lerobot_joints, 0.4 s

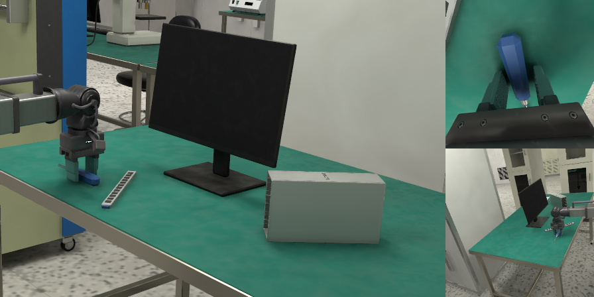R joints -19 88 88 0 -90 98, 596 183 16, 0 0 -100, -98 -18 0, 43. Torso joints 479. Base. Camera -75 -1392 552, 55 80 -26, 83 -55 5
{"j1.pos": -18.5, "j2.pos": 88.4, "j3.pos": 88.4, "j4.pos": 0.0, "j5.pos": -90.2, "j6.pos": 98.0, "grip.pos": 45, "t1.pos": 479.4, "forward.pos": 0.0, "left.pos": 0.0, "turn_left.pos": 0.0}

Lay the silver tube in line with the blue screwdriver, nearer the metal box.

{"j1.pos": -18.5, "j2.pos": 88.4, "j3.pos": 88.4, "j4.pos": 0.0, "j5.pos": -90.2, "j6.pos": 98.0, "grip.pos": 45, "t1.pos": 516.8, "forward.pos": 0.1, "left.pos": -0.2, "turn_left.pos": 0.0}
